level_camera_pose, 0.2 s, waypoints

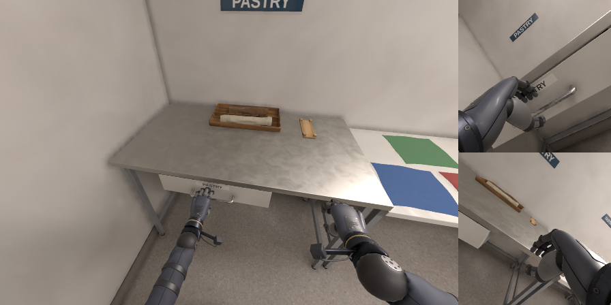R 301 507 288, 9 88 47, 17 -48 86, 28, tips 15 25 124, 21 68 125, 4 68 125, -13 69 121, -28 71 110. L -84 674 471, 17 64 75, -12 77 -63, 46, tips 15 -17 125, 21 -77 125, 4 -78 125, -12 -77 121, -28 -79 110. Base. Head 11 40. Camera 1450, 0 64 77, 100 0 0
R575627322509588547517452586028t500500500i500500500m500500500r500500500l500500500 L479668368517564575488577437046t500500500i500500500m500500500r500500500l500500500 B500500500 E500500

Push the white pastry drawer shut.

Rt500499500 L478664363517564575488577437045
